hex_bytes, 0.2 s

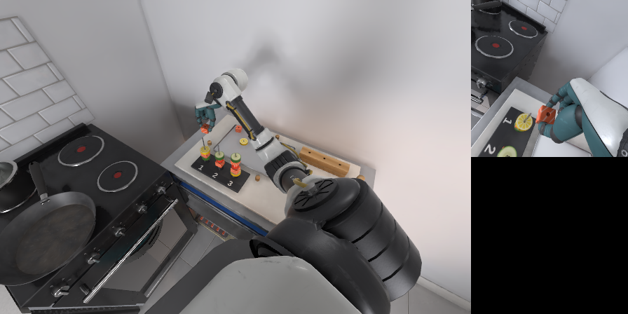R -122 469 543, -10 98 -17, -85 0 53, 16, tips 15 24 124, 15 65 126, 7 44 66, -10 41 59, -21 41 54. Base. Head -43 50. Camera 688, 0 77 63, 100 0 0

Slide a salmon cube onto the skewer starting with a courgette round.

8C28098377E18068A8FD2800800800800800800800800800800800800800800800800800800800800
